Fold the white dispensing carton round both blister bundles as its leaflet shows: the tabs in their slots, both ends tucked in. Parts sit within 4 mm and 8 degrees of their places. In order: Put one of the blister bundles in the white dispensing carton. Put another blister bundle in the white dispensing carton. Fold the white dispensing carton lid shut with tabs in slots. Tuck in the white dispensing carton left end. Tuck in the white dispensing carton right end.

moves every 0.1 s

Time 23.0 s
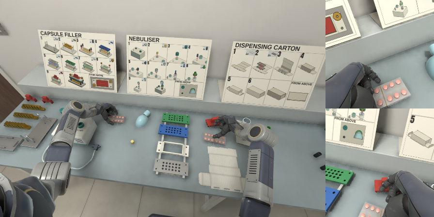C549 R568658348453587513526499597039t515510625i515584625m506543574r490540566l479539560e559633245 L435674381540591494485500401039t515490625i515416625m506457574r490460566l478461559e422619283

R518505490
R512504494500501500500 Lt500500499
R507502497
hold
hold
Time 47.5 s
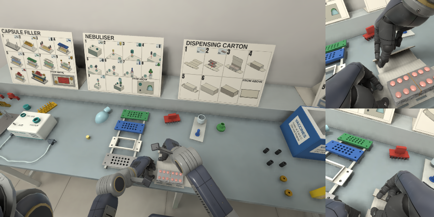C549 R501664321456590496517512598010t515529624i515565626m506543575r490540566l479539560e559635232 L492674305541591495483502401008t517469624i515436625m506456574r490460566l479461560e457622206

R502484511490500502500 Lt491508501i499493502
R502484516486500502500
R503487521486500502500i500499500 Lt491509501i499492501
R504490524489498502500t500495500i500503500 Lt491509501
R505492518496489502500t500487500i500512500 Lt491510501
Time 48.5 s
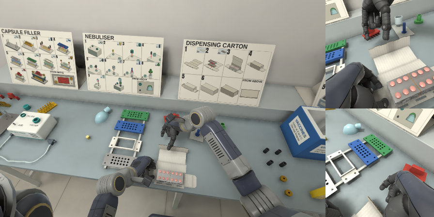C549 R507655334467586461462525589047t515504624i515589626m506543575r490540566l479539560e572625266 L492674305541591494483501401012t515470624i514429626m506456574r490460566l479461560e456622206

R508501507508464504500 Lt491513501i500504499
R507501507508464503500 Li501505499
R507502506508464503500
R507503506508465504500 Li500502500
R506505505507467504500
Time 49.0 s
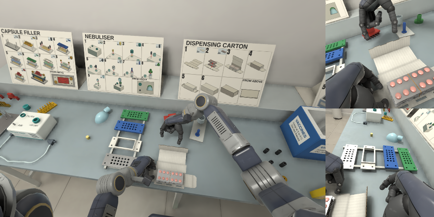C549 R512657338490591459412511546048t515504624i515590626m506543575r490540566l479539560e573616279 L492674305541591493483500401011t515471623i515433625m506456574r490460566l479461560e456622206

R504506504506470503500
R502505502505476502500
R501505500504482501500 Lt491513502
R500503499503490501500
hold
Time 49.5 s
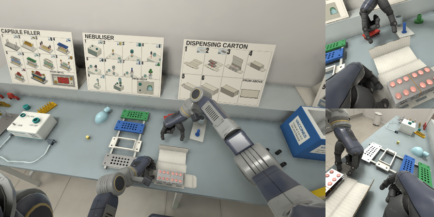C549 R514659339502594465401505509048t515504624i515590626m506543575r490540566l479539560e569609288 L492674305541591493483500401011t515471624i515434626m506456574r490460566l479461560e456622206

hold
R500500500500500499500
hold
hold
L499504496501500501500t491514501
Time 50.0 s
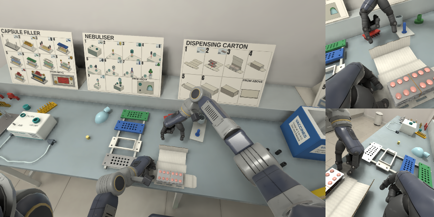C549 R514659339502594466400505508048t515504624i515590626m506543575r490540566l479539560e569609288 L492674305541591493483500401011t515471624i515434626m506456574r490460566l479461560e456622206

R499502498 L498498495
R496512494499499500500 L496497493501500500500
R493522489498499500500 L494500492t496506500
R494525489496499501500 L495504493t499501500
R497524491495500501500 L496508495t501498500
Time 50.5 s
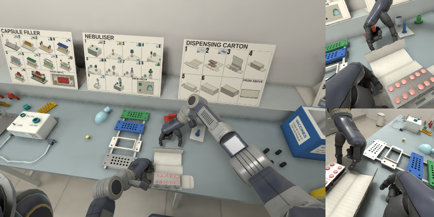C549 R512669335502592461400505506048t515504624i515590626m506543575r490540566l479539560e566610287 L490673303540591495483502401021t510481625i515434626m506456574r490460566l479461560e456620203

R499517491495501500500 L498512496t501497500
R499509490495500500500 L500515496500500500500t500497500
R498502487 L501515496t500495500
R497498483e512512487 L502515496t499494499
R498501482 Lt498493499
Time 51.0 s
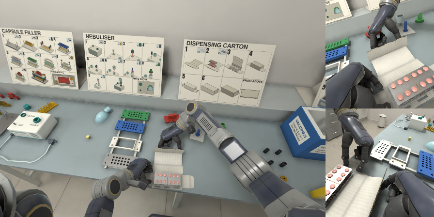C549 R511672329502590456400505506048t514503624i515590626m506543575r490540566l479539560e567613285 L489674303541591494484501401019t516479625i515434626m506456574r490460566l479461560e457621204

R498505483 Lt497492499
R499506485 Lt496492499
R499504487 Lt496491499
R499501491 Lt496490499
R500498495 Lt496489499
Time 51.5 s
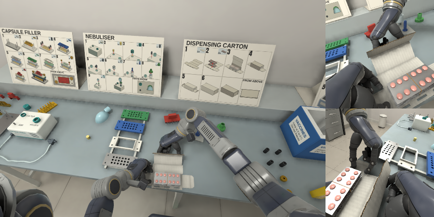C549 R510673322502590456400505506048t515503624i515590626m506543575r490540566l479539560e569618279 L489674303540591494483501401017t516477625i515434626m506456574r490460566l479461560e457621204

R500492495
R499487492i501500499 Lt496488498
R499487491 Lt496487498
R499490492
R500499500i501500500 Lt496486497
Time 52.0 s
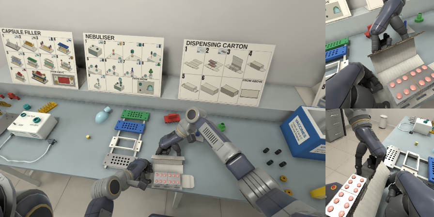C549 R509668318502590456400505506048t515503624i515589625m506543575r490540566l479539560e571620275 L489674303540591494483500401015t515475625i515434626m506456574r490460566l479461560e457621204

R502508508 Lt496486497i500501500
R502513511 Lt496486497
R501514509 Lt496486497
R501508505500500500500
Ri500500501 Lt496486497
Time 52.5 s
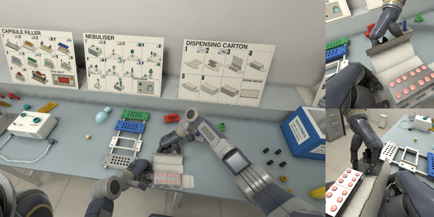C549 R510673321502590456400505506048t515504624i516589625m506543575r490540566l479539560e569619278 L489674302540591493483500401013t515474624i515435626m506456574r490460566l479461560e457620204

R501501501 Lt495486497
Ri499500501
Lt495487497
hold
R501501502
R501501503
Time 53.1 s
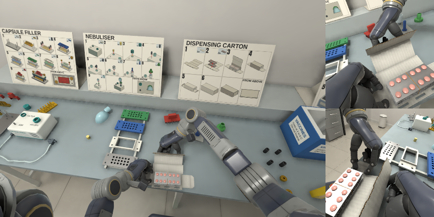C549 R510673321502590456400505506048t515504624i515590626m506543575r490540566l479539560e569619278 L489674302541591494483501401011t516471624i515435626m506456574r490460566l479461560e457620204

R501501503
Ri501499499
Lt494489498
Lt493494499
R499501500i500501500 L501509500501498501500t492496499
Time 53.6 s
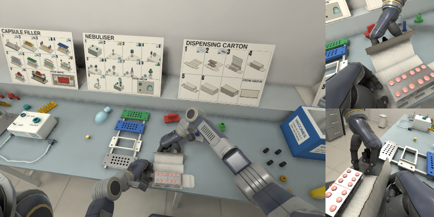C549 R510673322502590456400505506047t515504624i515589625m506543575r490540566l479539560e569618278 L490674302541591494484501401006t517465623i515434626m506456574r490460566l479461560e456620204

R497501500500499500500 L500504500500494502500t492497499
R496501500500498500500 L499499500499493502500t492499499i500501499
R496500500500498500500 L498496501t493500500
R496500499500498500500 L497493500t496503501
R496499498500498500500 L496489498t499504501
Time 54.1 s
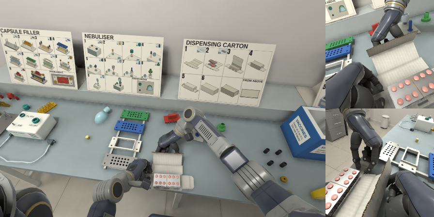C549 R508673321503590456400505503048t515504624i515590625m506543575r490540566l479539560e567618278 L489672301539592496491500400005t509466623i515435625m506456574r490460566l479461560e459618200

R496499498501498500500 L497490495t505506502
R496500499501498500500 L498497493t506506501
R496501500500498500500 L498503494
R497501500500498500500 L499508496
R497500499 L500510498
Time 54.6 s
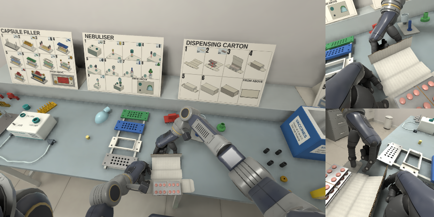C549 R506673321505590456400505499048t515504624i515590625m506543575r490540566l479539560e565616280 L488672299539592496491500400012t514472624i515435625m506456574r490460566l479461560e459617198

L500509499
L500508499e503500501
L500508498i500499501
L500510498
hold
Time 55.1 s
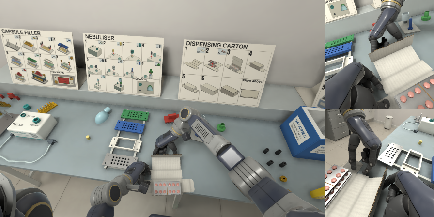C549 R506674321505590456400505499048t515504624i515589625m506543575r490540566l479539560e565616281 L487674300540592497491500400012t517472624i516435625m506456574r490460566l479461560e459617200

Li499498500
L502509498500500501500
R500500500 Lt497499500
Lt496499500
Li500501500
Lt495499501
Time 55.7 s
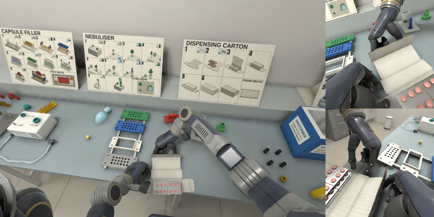C549 R506674321505590456400505499048t515504624i515589625m506543575r490540566l479539560e565616281 L487674300539592496491500400012t517472624i515434625m506456574r490460566l479461560e460617200

Re494504497 L502509498
R500500501t500498500i500502500 Lt494499501
R500498505e493500502
R501493511
R503486515 Lt493500500
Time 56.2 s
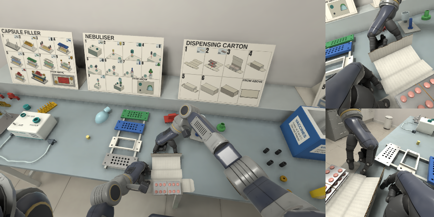C549 R506671325505590456400505499050t515502624i515591625m506543575r490540566l479539560e562616282 L487674300539592496491500400011t517472625i515435625m506456574r490460566l479461560e460617200

R504477517
R507465509503500500500 Lt493500499
R510457498507500500500 Lt493500499
R511462484512499501500 Lt492500499
R511471473515499501500
